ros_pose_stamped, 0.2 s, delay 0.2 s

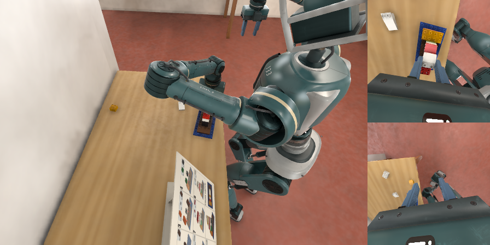R 360 -299 308, 1 0 -100, -72 -70 0, 50. L 315 72 133, 0 0 -100, -90 -44 1, 30. Base. Camera 1 650 815, 38 -48 -79, -77 -64 2
right_pose: {position: {x: 0.3597, y: -0.2988, z: 0.3079}, orientation: {x: -0.921, y: 0.390, z: -0.004, w: 0.000}}
right_gripper: {position: 0.0505}
left_pose: {position: {x: 0.3146, y: 0.0719, z: 0.1330}, orientation: {x: 0.849, y: -0.528, z: -0.002, w: 0.002}}
left_gripper: {position: 0.0304}
base: {forward: 0.0000, left: 0.0000, turn_left: 0.000}

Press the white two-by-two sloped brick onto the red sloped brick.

right_pose: {position: {x: 0.3598, y: -0.2990, z: 0.3081}, orientation: {x: -0.921, y: 0.390, z: -0.004, w: 0.000}}
left_pose: {position: {x: 0.3150, y: 0.0718, z: 0.1272}, orientation: {x: 0.849, y: -0.528, z: -0.001, w: 0.002}}
left_gripper: {position: 0.0000}
base: {forward: 0.0000, left: 0.0001, turn_left: 0.000}
